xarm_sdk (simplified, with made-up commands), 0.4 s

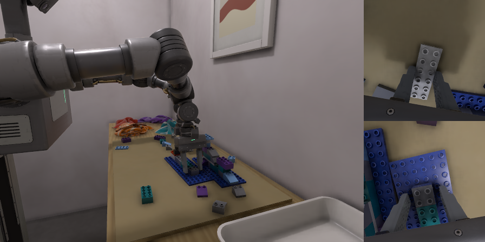R 562 -124 40, 2 -21 -98, -100 -9 0, 50. L 613 120 26, 0 0 -100, 4 -100 0, 31. Base. Camera 302 -756 361, 32 92 -20, 94 -33 -1
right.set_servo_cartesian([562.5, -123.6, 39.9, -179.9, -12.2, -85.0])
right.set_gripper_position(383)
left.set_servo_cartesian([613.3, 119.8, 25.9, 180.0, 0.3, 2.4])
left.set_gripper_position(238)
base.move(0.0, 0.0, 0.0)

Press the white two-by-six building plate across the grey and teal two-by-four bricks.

right.set_servo_cartesian([558.2, -133.1, 66.1, -179.9, -12.0, -85.0])
left.set_servo_cartesian([611.4, 115.7, 54.5, 180.0, 0.3, 1.4])
left.set_gripper_position(2)
